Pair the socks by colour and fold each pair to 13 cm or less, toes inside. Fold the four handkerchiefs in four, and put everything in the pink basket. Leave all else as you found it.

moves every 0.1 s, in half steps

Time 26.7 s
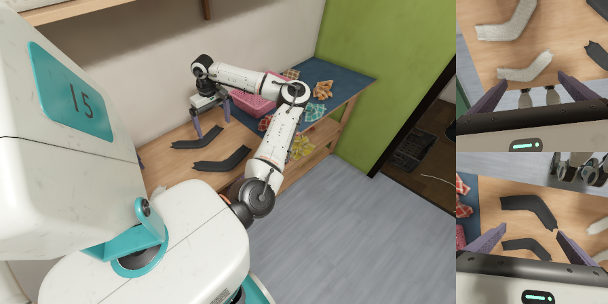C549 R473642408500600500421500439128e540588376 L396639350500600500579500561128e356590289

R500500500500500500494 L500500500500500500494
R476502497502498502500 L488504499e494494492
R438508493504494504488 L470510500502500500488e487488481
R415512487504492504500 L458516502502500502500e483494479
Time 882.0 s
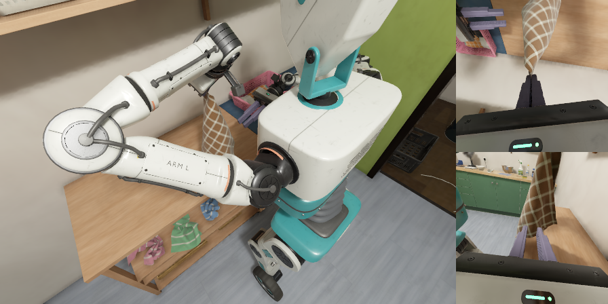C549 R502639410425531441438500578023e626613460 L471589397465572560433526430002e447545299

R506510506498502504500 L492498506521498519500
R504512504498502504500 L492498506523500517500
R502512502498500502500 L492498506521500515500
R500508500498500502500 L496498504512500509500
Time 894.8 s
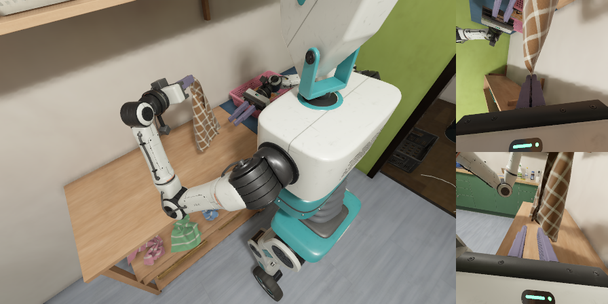C549 R491645421426528439436500577026e616621461 L460585413534519592409531527002e449643326

hold
hold
hold
hold
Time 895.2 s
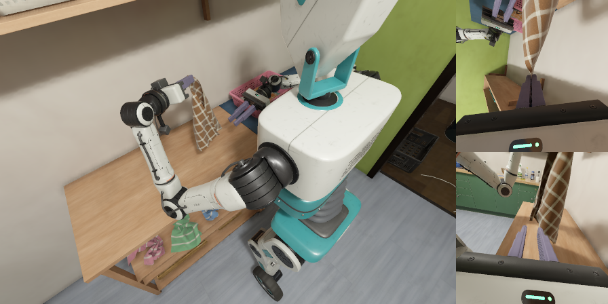C549 R491645421426528439436500577026e616621461 L460585413534519592409531527002e449643326

hold
hold
hold
hold
hold
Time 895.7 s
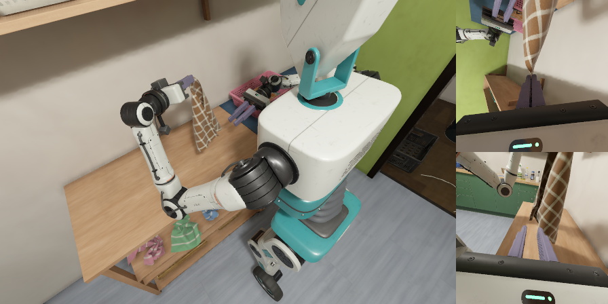C549 R491645421426528439436500577026e616621461 L460585413534519592409531527002e449643326

R485500481500504500497
R470500462498510500496
R466502456498512500500
R468502460500512502500
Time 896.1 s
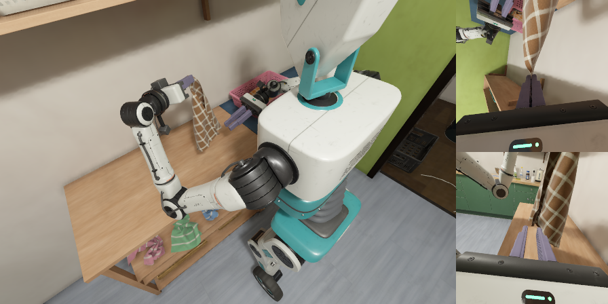C549 R485646414422527444442500581022e613621461 L460585413534519592409531527002e449643326

R470502468500512502500
R473500473500512502500
R477500477
R479502481
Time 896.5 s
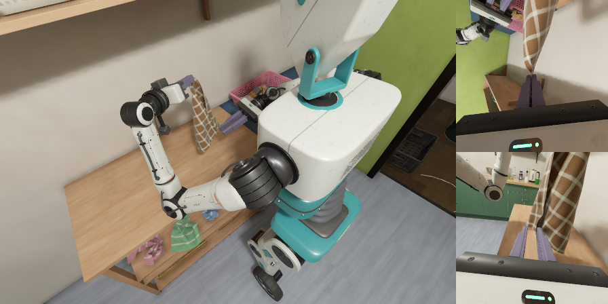C549 R479646408418526449447500585022e607619463 L460585413534519592409531527002e449643326

R479506485
R479506487
R481506487
R483504487
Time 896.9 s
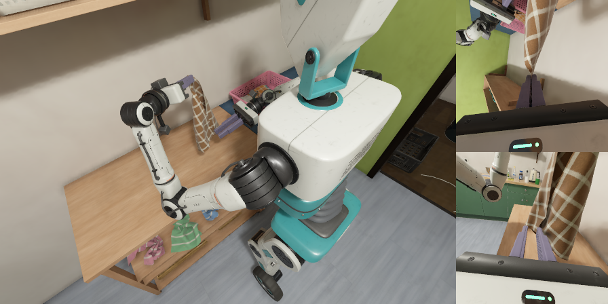C549 R475647405418526449447500585022e601618464 L460585413534519592409531527002e449643326

R484506491
R486506493
R488508497
R492506500
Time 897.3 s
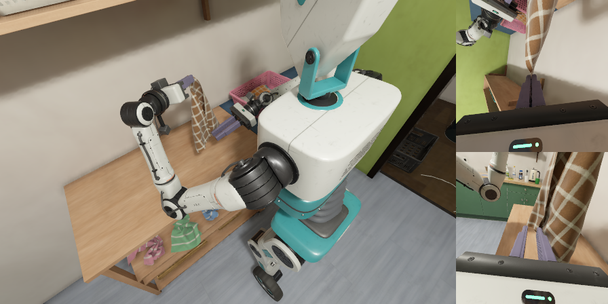C549 R472648404418526449447500585022e597618464 L460585413534519592409531527002e449643326

R496504500
hold
R500500500
hold
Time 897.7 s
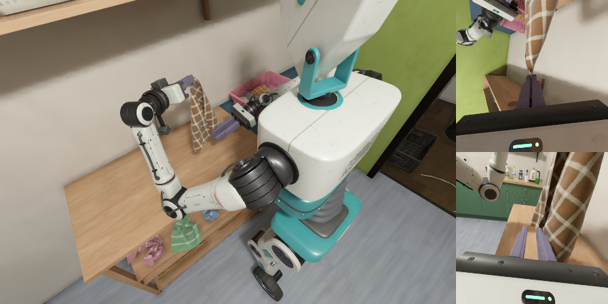C549 R472649404418526449447500585022e596619464 L460585413534519592409531527002e449643326

hold
hold
hold
hold
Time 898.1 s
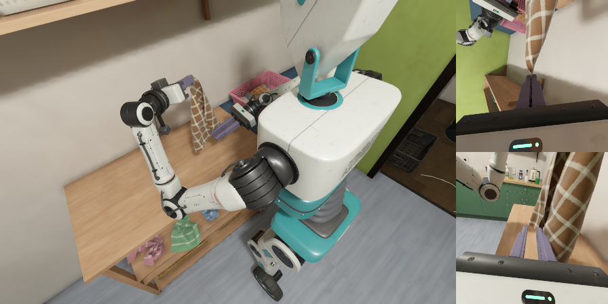C549 R472649404418526449447500585022e596619464 L460585413534519592409531527002e449643326

hold
hold
hold
hold
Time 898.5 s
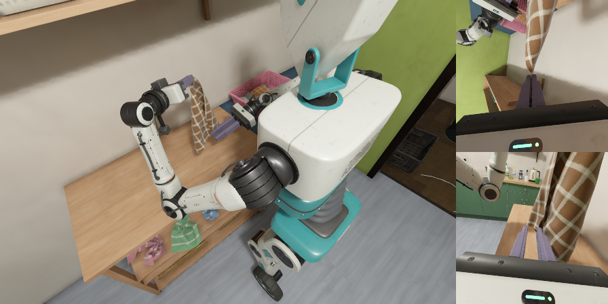C549 R472649404418526449447500585022e596619464 L460585413534519592409531527002e449643326

hold
hold
hold
R502500500
R516498507
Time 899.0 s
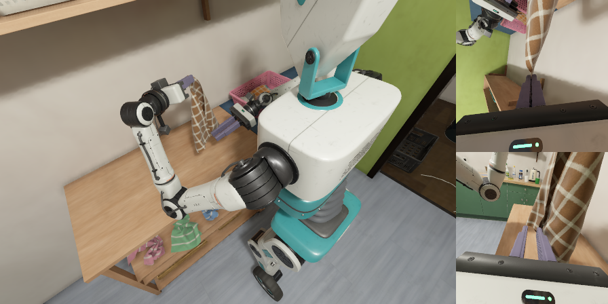C549 R472648404418526449447500585022e597618464 L460585413534519592409531527002e449643326

R531496514
R535494516
R531492516
R525488513
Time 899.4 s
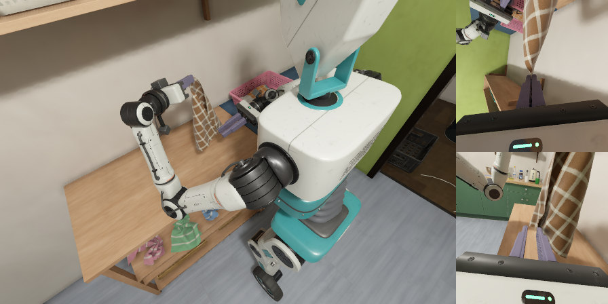C549 R479647408418526449447500585022e605619463 L460585413534519592409531527002e449643326

R521486511
R517478511
R513466513
R509452515
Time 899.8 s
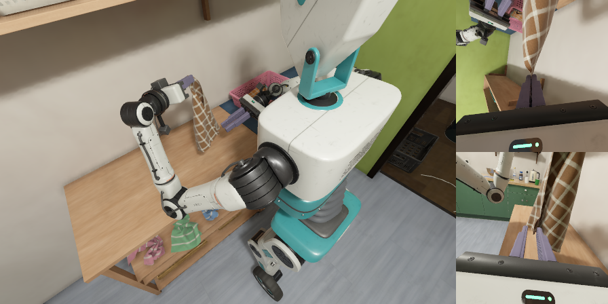C549 R483642410418526449447500585022e610617463 L460585413534519592409531527002e449643326

R507444512
R505442512
R502444508
R498452506
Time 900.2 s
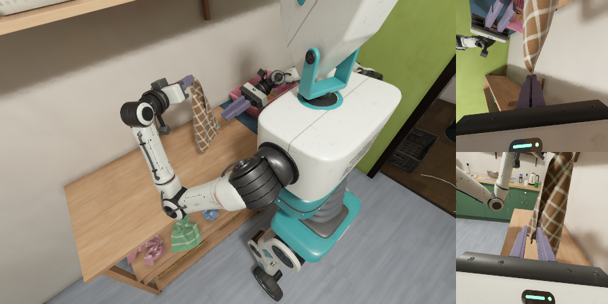C549 R484630412418526449447500585022e612610465 L460585413534519592409531527002e449643326

R494458506498500500503e496472506
R492458504e492472506
R492460502
R490464501
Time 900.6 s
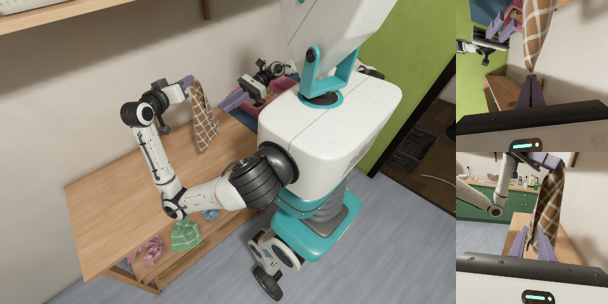C549 R482620413418526449447500585025e611604466 L460585413534519592409531527002e449643326

R488466501
R484466497
R482470495
R490482497
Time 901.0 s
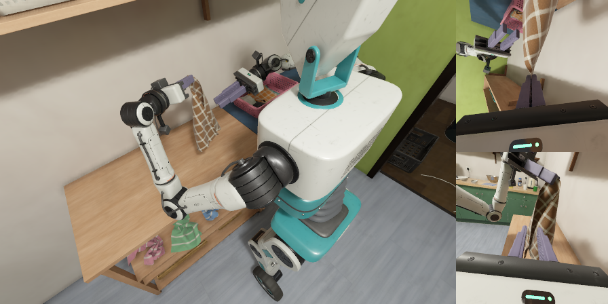C549 R479613413418526449447500585025e607600467 L460585413534519592409531527002e449643326

hold
hold
hold
hold
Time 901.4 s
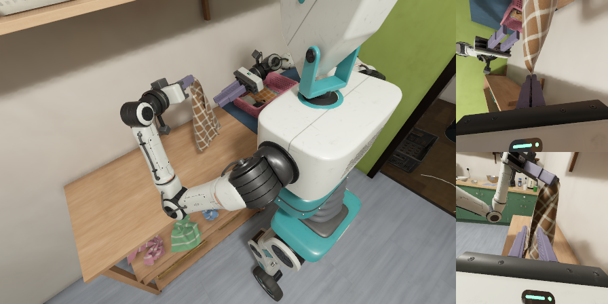C549 R479613413418526449447500585025e607600467 L460585413534519592409531527002e449643326

hold
hold
hold
hold
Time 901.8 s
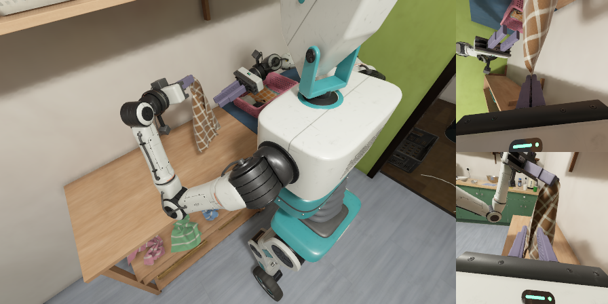C549 R479613413418526449447500585025e607600467 L460585413534519592409531527002e449643326

hold
hold
hold
hold
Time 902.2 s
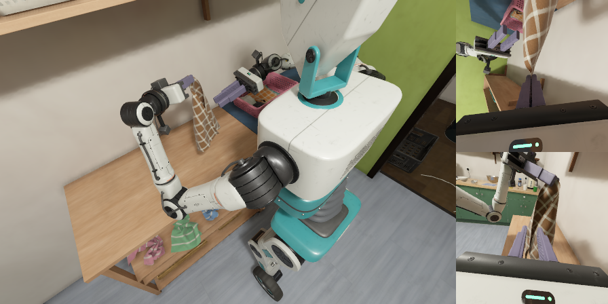C549 R479613413418526449447500585025e607600467 L460585413534519592409531527002e449643326

hold
hold
hold
hold
R496478492500504500500
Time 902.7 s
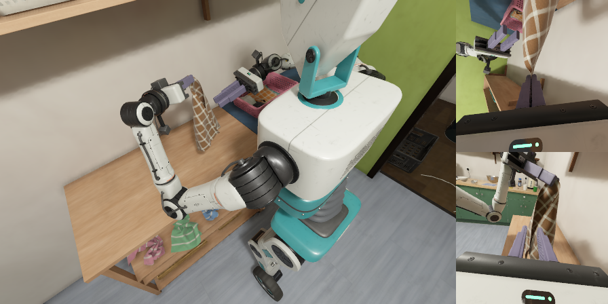C549 R479613413418526449447500585025e607600467 L460585413534519592409531527002e449643326

R493458486500508500500
R491454481500508500500 L500500498
R489460485500510500500
R487472487502510500500
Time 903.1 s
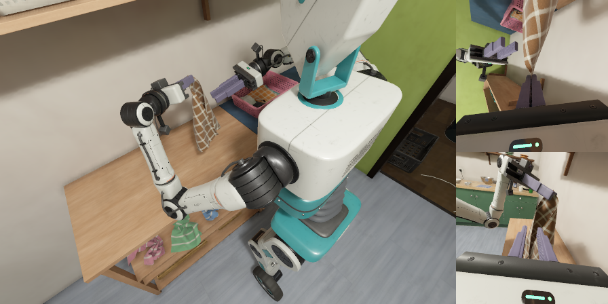C549 R477604410415526455453500588025e605587467 L460586413534519592409531527002e449643326

R487480485500508500500
R487490483e482464495
R485498487e480492499
R480502491e476502501
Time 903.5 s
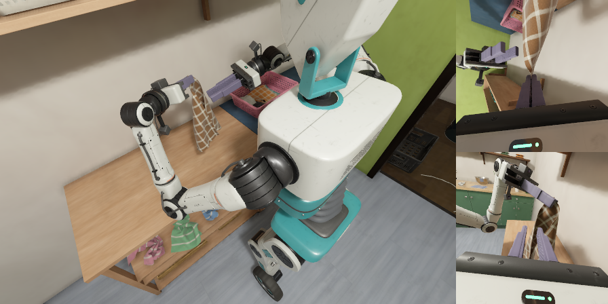C549 R474601406413526458456500590025e601578466 L460586413534519592409531527002e449643326

R479500489e474502501
R479502487e472508502
R479506489e472512502
R476508491500502500500e470516502
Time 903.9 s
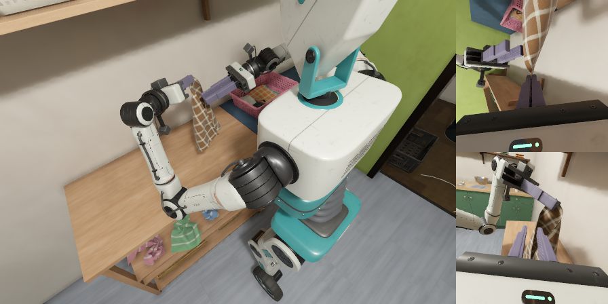C549 R469602404413526458456500590025e594579467 L460585413534519592409531527002e449643326

R475510489e468522500
R472514490e468524500
R472514492e470522500
R482508495e480514499
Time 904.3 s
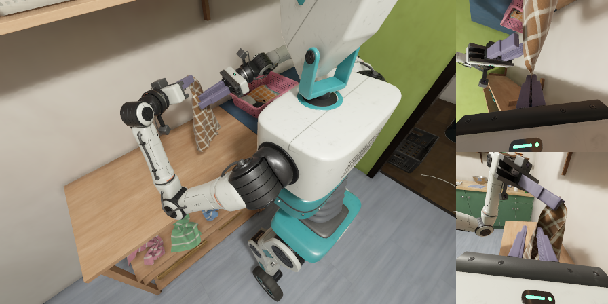C549 R463604402413526458457500590025e587584467 L460585413534519592409531527002e449643326

Re494506500
hold
R502500500
hold
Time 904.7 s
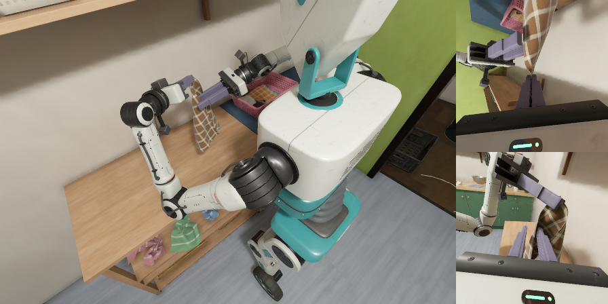C549 R462605401413526458457500590025e586585467 L460585413534519592409531527002e449643326

R500500500
hold
hold
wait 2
R502514502500498500500
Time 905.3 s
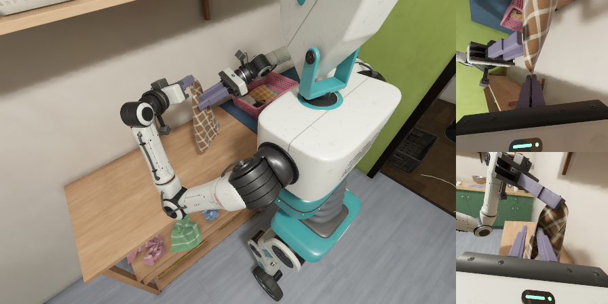C549 R462605401413526458457500590025e587585467 L460585413534519592409531527002e449643326

R506528502
R506532504500498500500
R506532504
R506532504500498500500
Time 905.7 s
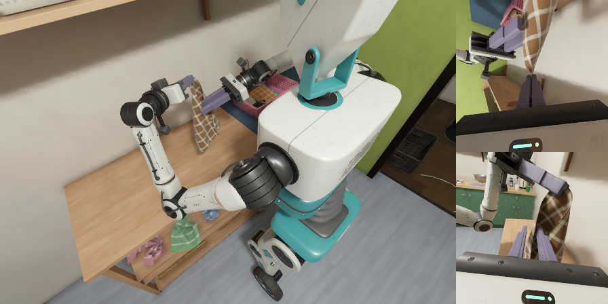C549 R463611402414526457455500590025e588589467 L460585413534519592409531527002e449643326

R506532502500496500500
R506530504
R506532504
R506532504
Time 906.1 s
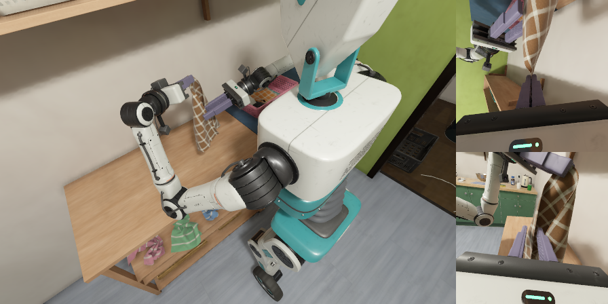C549 R465619403414526455454500589025e589592468 L460585413534519592409531527002e449643326

R506532504
R506532504
R506532504
R506532504
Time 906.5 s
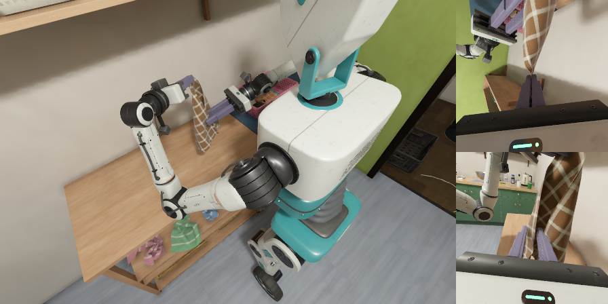C549 R466626404414526455454500589025e590598468 L460585413534519592409531527002e449643326

R506530504
R506530504
R506530504
R506528504
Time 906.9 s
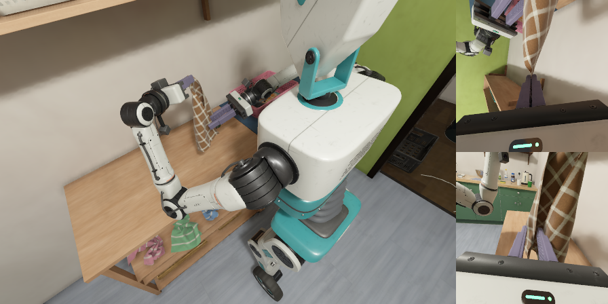C549 R468633405414526455454500589025e592602467 L460586413534519592409531527002e449643326

R506526504500498500497
R506526502
R504524502
R504526502
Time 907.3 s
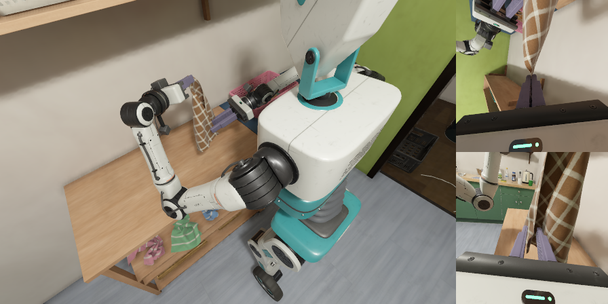C549 R469639406415526455453500588022e593604467 L460586413534519592409531527002e449643326

R506524504
R506522504
R504520502
R502514502
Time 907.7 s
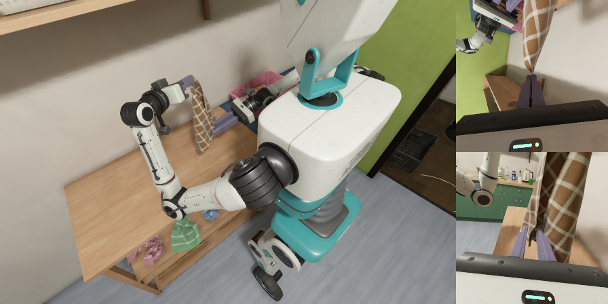C549 R470643406415526455453500588022e593606467 L460586413534519592409531527002e449643326

hold
hold
hold
hold
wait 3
